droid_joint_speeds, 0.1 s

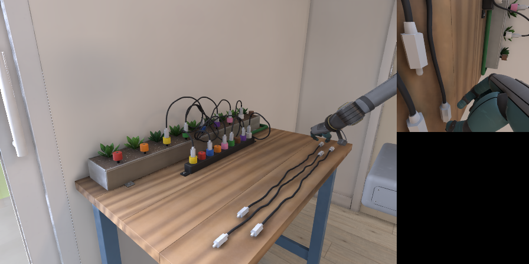R joints 95 63 61 140 -157 63 59, 380 -238 30, -1 -71 -71, 100 2 -4, 13, tips 12 21 105, 13 58 106, 5 37 62. Torso joints 545. Base. Camera 128 773 354, 65 -70 -30, -73 -68 -1

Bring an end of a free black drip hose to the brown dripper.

[-0.09, 0.13, -0.16, -0.08, -0.16, 0.05, 0.06, 0.84, 0.000, 0.000, 0.000, 0.000, 0.000, 0.000, 0.000, 0.000, 0.000, 0.000, 0.000, 0.000, 0.00]
